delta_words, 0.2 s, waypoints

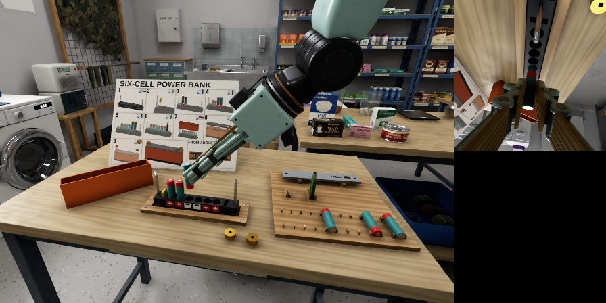R -69 253 476, -69 71 17, -21 2 -98, 16. Base. Camera 363, 0 40 92, 100 -1 0

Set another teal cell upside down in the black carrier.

R down 24 away 2 tipnear 1 ccw 1 tipleft 3 close 16 B500500500
